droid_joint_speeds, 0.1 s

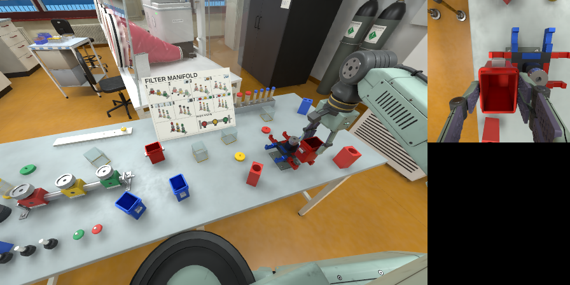R joints 110 106 -78 93 107 -100 76, 475 -454 176, 1 0 -100, 100 0 1, 52. Torso joints 618. Base. Head -17 46. Camera 233 -24 549, 67 -20 -72, -29 -96 0

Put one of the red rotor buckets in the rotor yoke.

[0.01, -0.09, -0.05, 0.07, -0.08, 0.06, 0.02, 0.65, 0.000, 0.000, 0.000, 0.00, 0.00, 0.00]
